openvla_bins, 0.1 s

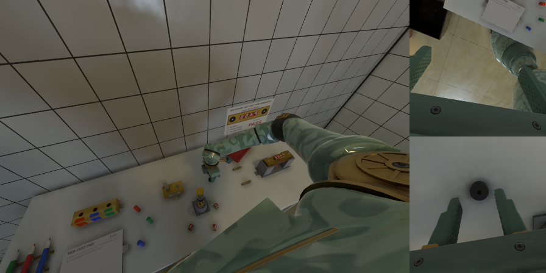R 31 212 728, 0 70 72, 37 67 -65, 42. L -550 66 -14, 0 71 71, 85 -37 37, 110. Base. Head -31 45. Camera 1487, 0 -70 -71

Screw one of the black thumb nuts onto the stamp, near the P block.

128 131 131 128 128 128 98 128 128 128 128 128 128 255 128 128 128 128 128
